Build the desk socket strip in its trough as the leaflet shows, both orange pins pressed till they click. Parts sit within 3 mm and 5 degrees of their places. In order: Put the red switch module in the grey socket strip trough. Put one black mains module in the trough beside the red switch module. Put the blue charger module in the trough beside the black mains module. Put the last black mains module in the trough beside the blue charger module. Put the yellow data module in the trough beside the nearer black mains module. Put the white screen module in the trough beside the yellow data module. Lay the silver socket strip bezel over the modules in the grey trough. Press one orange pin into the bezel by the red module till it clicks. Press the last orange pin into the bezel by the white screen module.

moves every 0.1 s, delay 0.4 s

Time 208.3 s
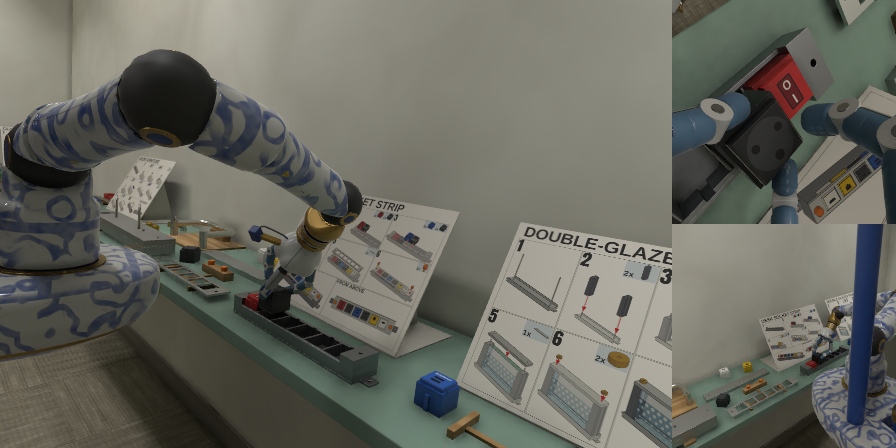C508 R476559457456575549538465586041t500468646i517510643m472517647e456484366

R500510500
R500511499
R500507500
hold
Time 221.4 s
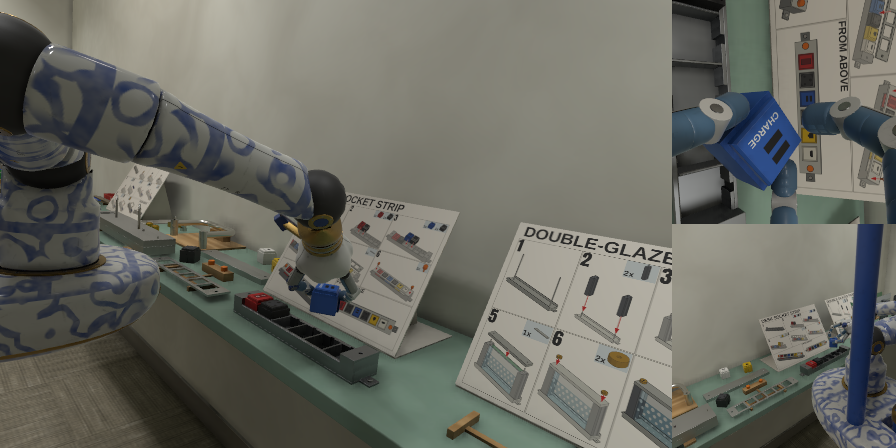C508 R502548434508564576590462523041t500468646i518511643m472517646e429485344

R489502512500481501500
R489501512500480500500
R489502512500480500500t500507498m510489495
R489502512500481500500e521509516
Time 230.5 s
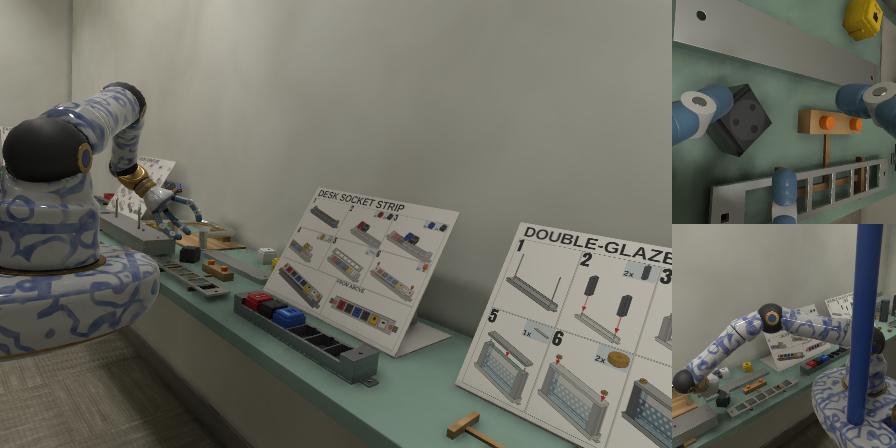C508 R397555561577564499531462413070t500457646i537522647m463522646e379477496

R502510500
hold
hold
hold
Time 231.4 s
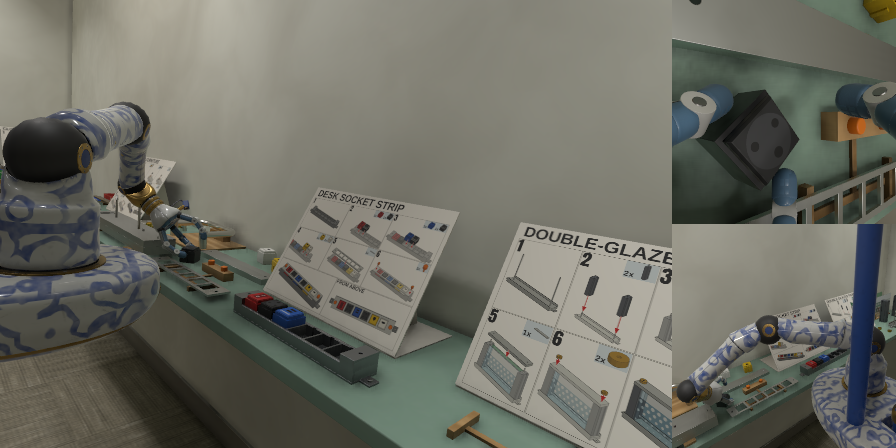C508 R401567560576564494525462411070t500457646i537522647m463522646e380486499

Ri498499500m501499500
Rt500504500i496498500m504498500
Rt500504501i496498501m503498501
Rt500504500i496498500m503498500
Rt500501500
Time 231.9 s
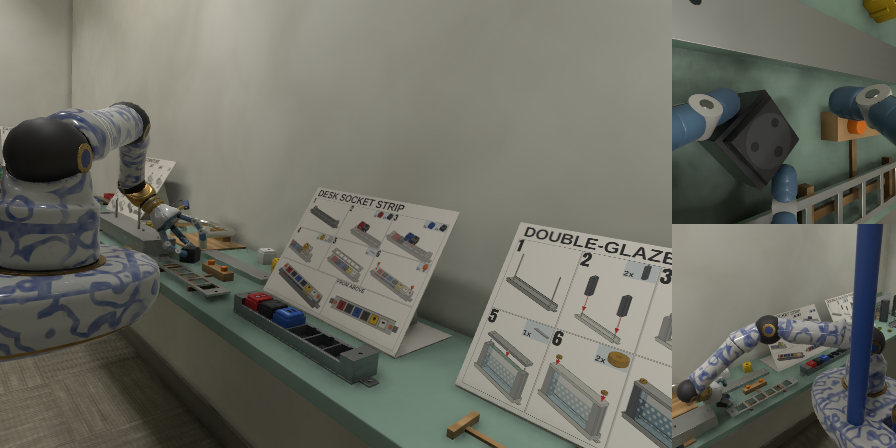C508 R401567560576564494525462411061t500462646i533519646m467519646e380486499

Rt500504498i495497498m506496498
Rt500507498i491495497m510494497
Rt500508498i492495497m510494497
Rt500509498i493495498m510492497
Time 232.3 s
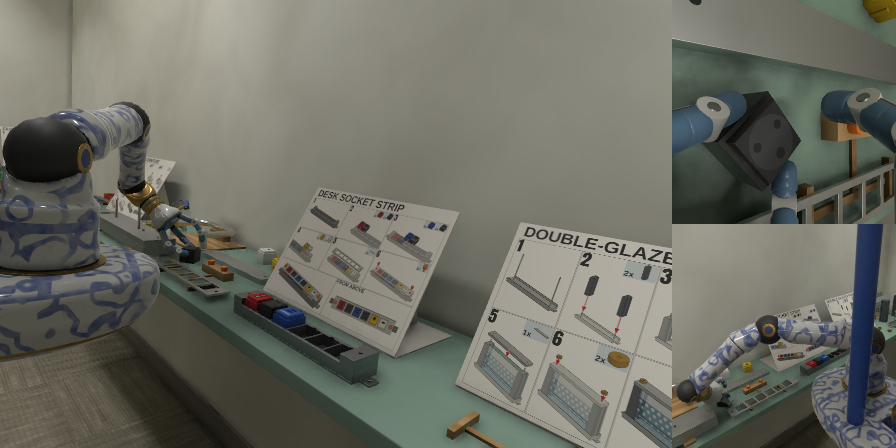C508 R401567560576564494525462411052t500466647i528517647m470517647e380486499

Rt500509498i495497499m509490497
R500497500t500509498
R500488500
R502477498500499500500
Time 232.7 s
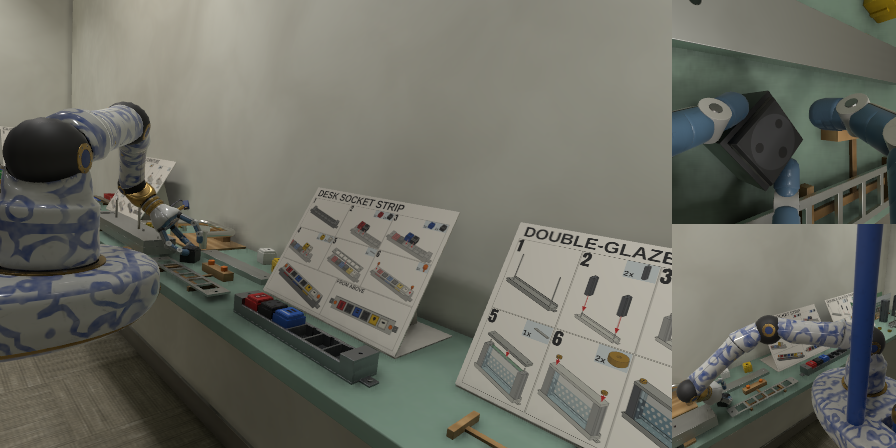C508 R401567560576564494525462411043t500468646i521512644m474518646e380486499

R509469491500495501500m508488496
R517466483500490502500
R524473475500486503500
R528483471499483504500
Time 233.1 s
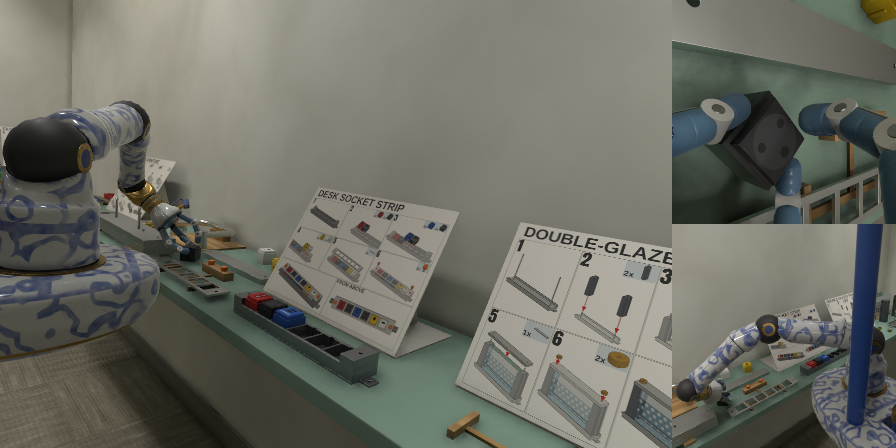C508 R401565560576564494525462411039t500469646i516509643m474519646e381485499

R530489469499482505500
R530491468499482505500
R530491467498482504500
R531490468498481504500
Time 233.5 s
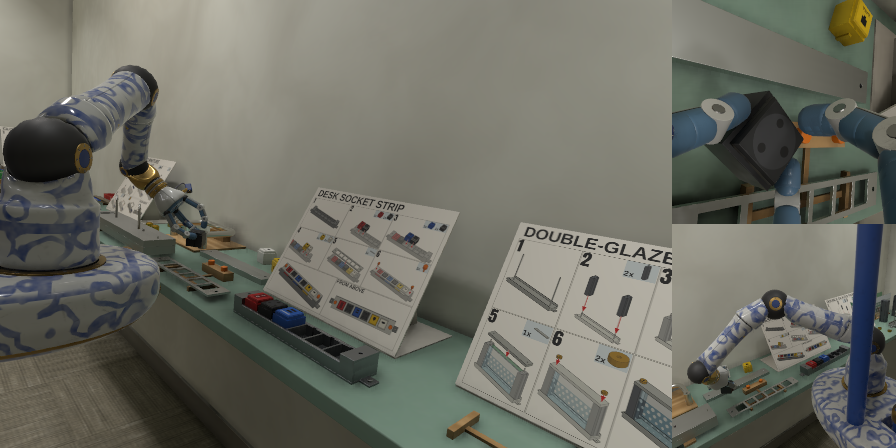C508 R407553555575566505538463415039t500468646i516509643m474518646e388464491

R531490468498481504500m508487496
R531490468497482504500
R530490469497482504500
R531491469497481504500
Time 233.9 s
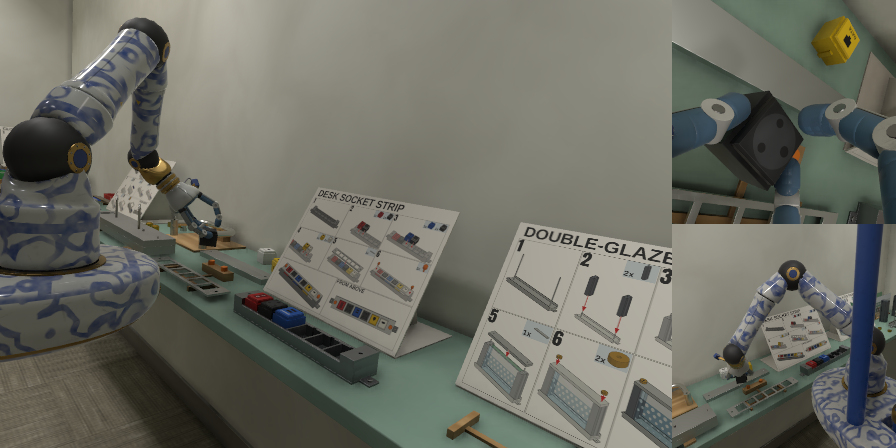C508 R420549543567570524562465430039t500468646i516509643m474518646e399444477

R531492468497481504500
R529492469498481503500
R528494468498481502500
R527496468498482502500
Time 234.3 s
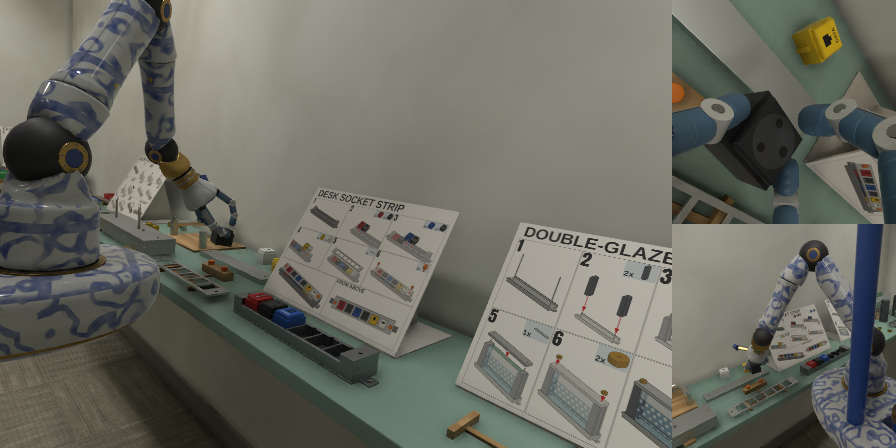C508 R433545530554574539581467451039t500468647i516509643m473517647e405432459

R524497470498483501500
R520499473499485501500
R520499475499486501500
R520500474500485500500
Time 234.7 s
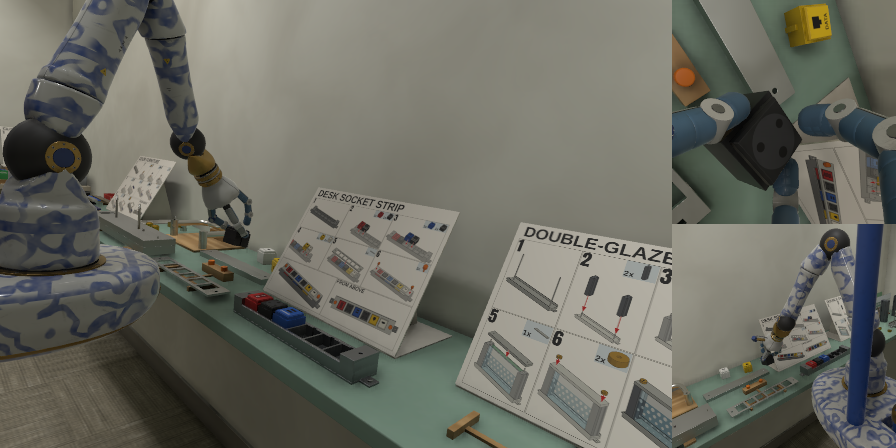C508 R446542518539578550592469477039t500468647i516509643m473517647e409425442

R521500473501484500500
R522501469502483500500
R524501466503482500500
R524502464504481500500
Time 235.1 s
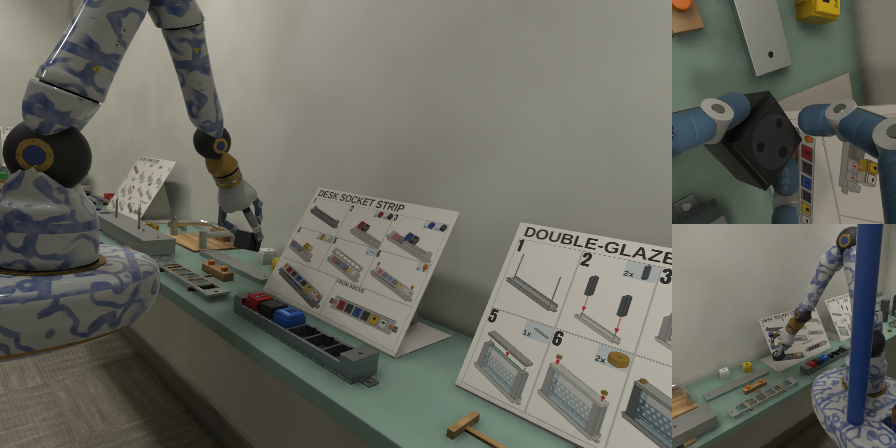C508 R455541506526580555595470499039t500468647i516509643m473517647e420425428

R524504463504480500500
R522506462504481500500
R522507462504481501500
R521507462504481501500e508565451
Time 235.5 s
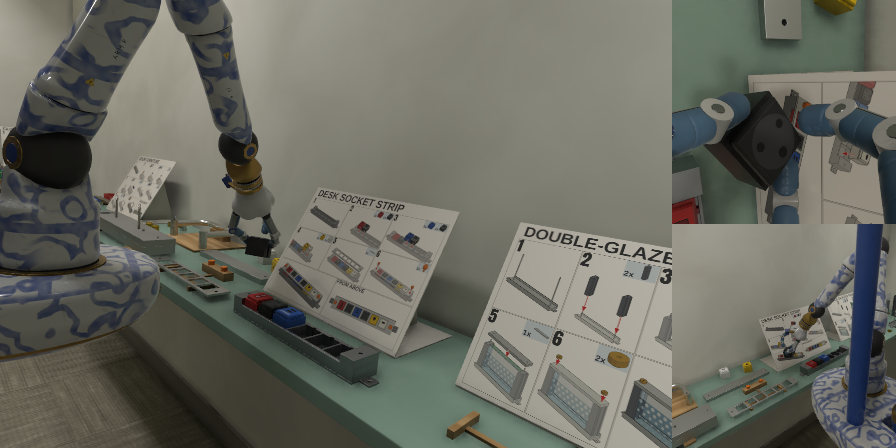C508 R464541493512578561593469522039t500468647i516509643m473517647e437434401

R521508462504481501500
R521508463504481501500
R521508463504481502500
R521508463503480503500m508487496
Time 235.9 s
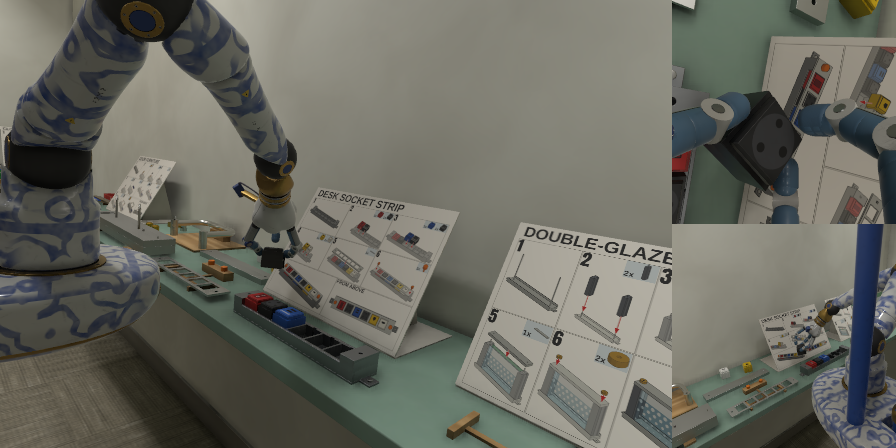C508 R473543477494575566583467545039t500468647i516509643m473517647e446460370

R521508464503480503500
R520508466503481503500e516528509
R519508467503482502500
R516506472502484502500
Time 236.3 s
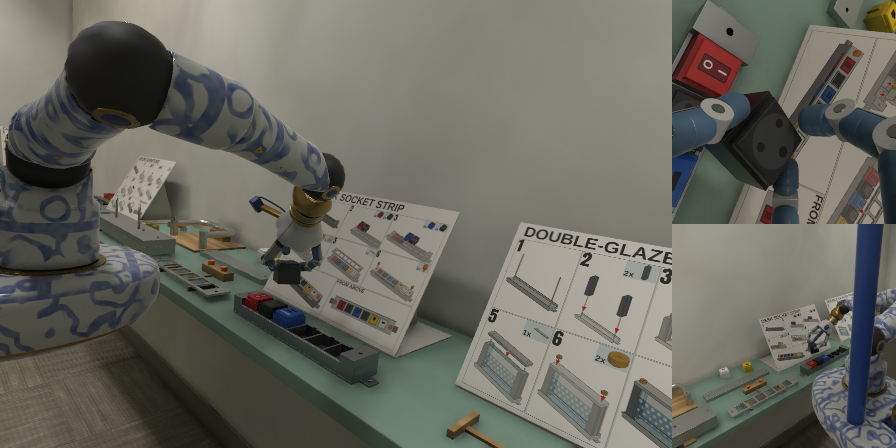C508 R482546461475570567568464564039t500468647i516509643m473517647e448482358

R512504481501488502500
R507503490500493501500
hold
R500500501
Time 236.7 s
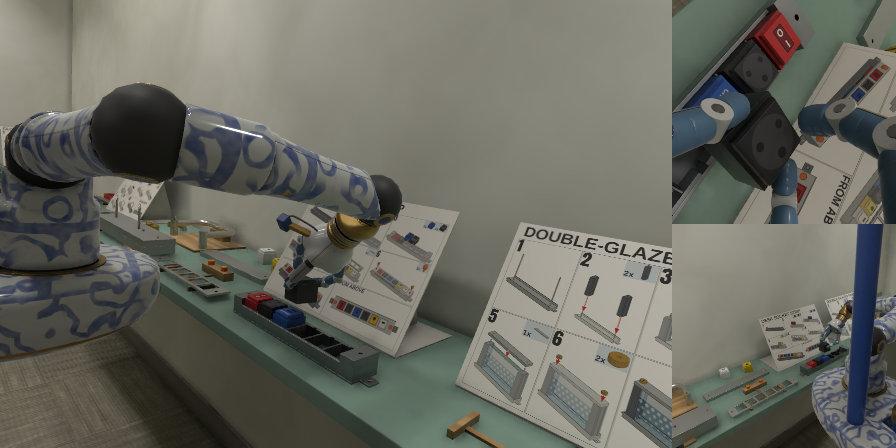C508 R491549445455566560549462578039t500468647i516509643m472516647e453494360

hold
hold
hold
hold
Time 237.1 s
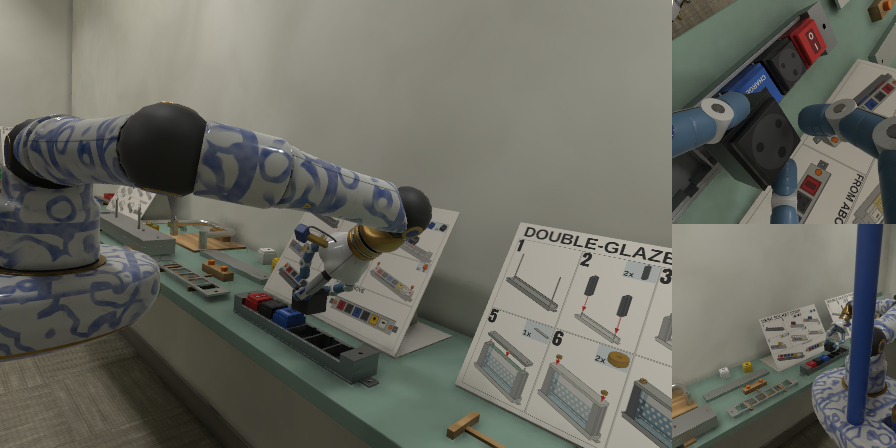C508 R494551439447564556541462583039t500468647i516509643m472516647e457497364

R500499501
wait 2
R500501500
R500504500502499501500
R499508499504499501500
R499510498504499501500
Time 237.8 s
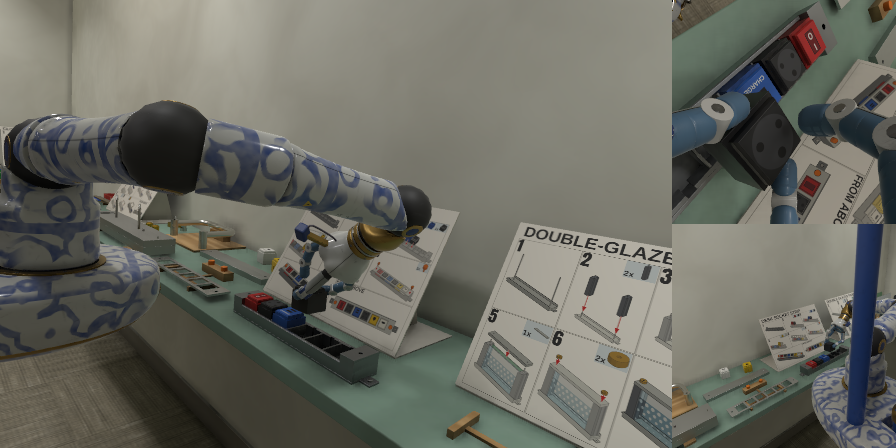C508 R494550439447564555541462583039t500468647i516509643m472516647e457496365

R499511498
R499513500501500501500
R500514500
R500512500
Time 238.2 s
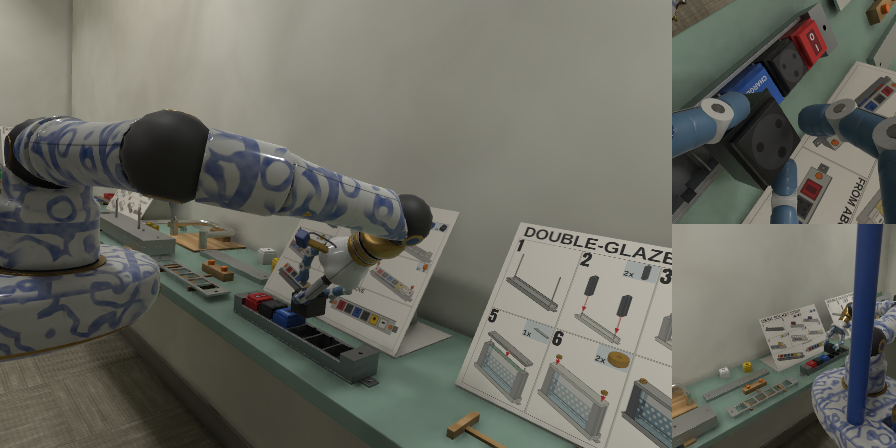C508 R494553439446562557540459582039t500468647i516509643m472516647e458498365

R500510500
R500507500
R500506499
R500507500
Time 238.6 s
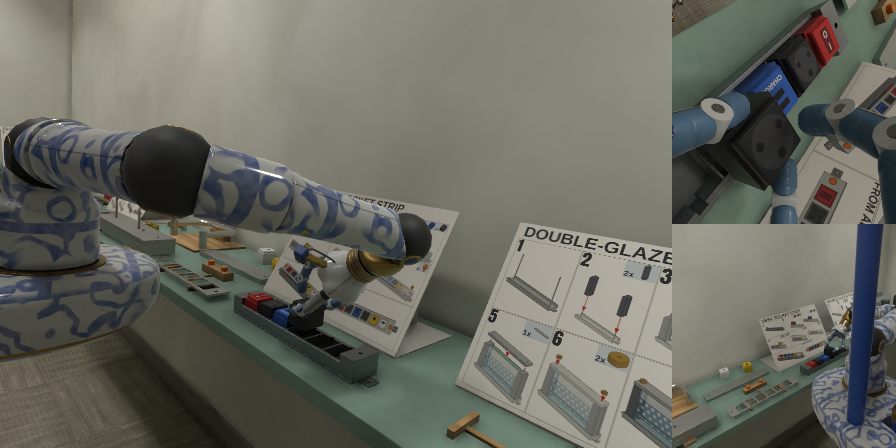C508 R494558439445560558541459581039t500468647i516509643m472516647e458502365

R500509500
R500510500e501509501
R500510500
R500506500
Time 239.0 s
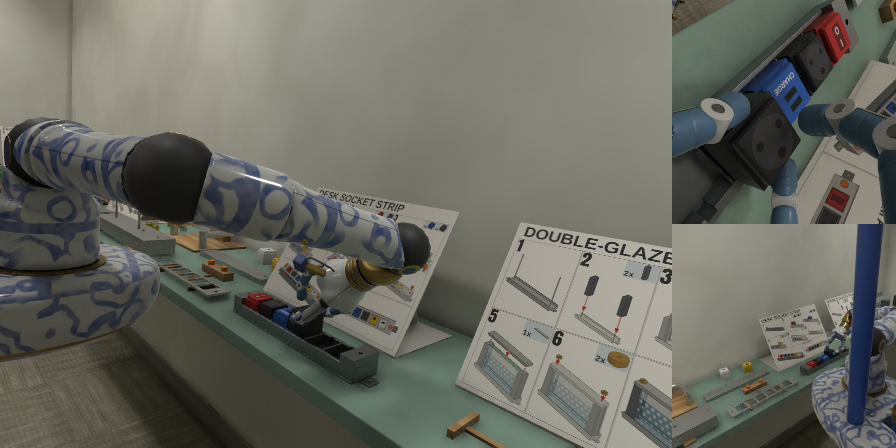C508 R494562439445560558540459582039t500468647i516509643m472516647e458504365

hold
hold
Rt500507498m507492497
Rt500502499m502497499
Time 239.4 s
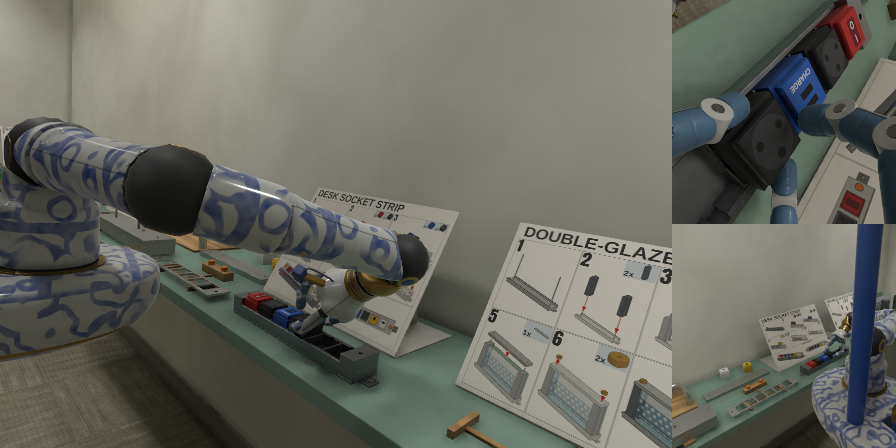C508 R494566439445560558541459582039t500468647i516509643m472516647e458507365

Rt500499500m499500500
Rt500499500i501501500m499500500
Rt500499500i502501500m499501500
Rt500498500i503502500m498501500
Rt500495500i508504501m495503500
Rt500491500i516509503m492504500
